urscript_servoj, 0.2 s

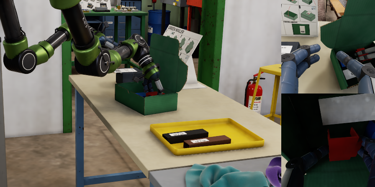R joints -27 27 71 -45 -103 -57, 644 -52 855, 35 -4 -94, 12 99 0, 51, tips 0 -5 141, 12 63 146, -12 64 146. L joints 17 8 107 69 -96 44, 628 194 1010, 79 -39 -47, -44 -90 1, 32, tips 0 25 145, 12 -23 146, -12 -24 147. Torso joints 628. Base. Camera -621 -1474 1384, 61 74 -26, 78 -63 3
servoj([-0.4681, 0.4789, 1.2323, -0.7811, -1.8054, -0.9986]) # right
rq_move(151) # right
set_thumb([0.000, -0.005, 0.141]) # right
set_index([0.012, 0.063, 0.146]) # right
set_middle([-0.012, 0.064, 0.146]) # right
servoj([0.2978, 0.1463, 1.8670, 1.2127, -1.6755, 0.7687]) # left
rq_move(191) # left
set_thumb([0.000, 0.025, 0.145]) # left
set_index([0.012, -0.023, 0.146]) # left
set_middle([-0.012, -0.024, 0.147]) # left
set_torso([0.628])
set_base([0.000, 0.000, 0.0000])

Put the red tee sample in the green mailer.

servoj([-0.4661, 0.4806, 1.1745, -0.7714, -1.7613, -0.9588]) # right
rq_move(180) # right
set_thumb([0.000, 0.004, 0.137]) # right
set_index([0.012, 0.055, 0.148]) # right
set_middle([-0.012, 0.055, 0.148]) # right
rq_move(190) # left
set_index([0.012, -0.024, 0.146]) # left
set_base([0.000, 0.000, 0.0001])
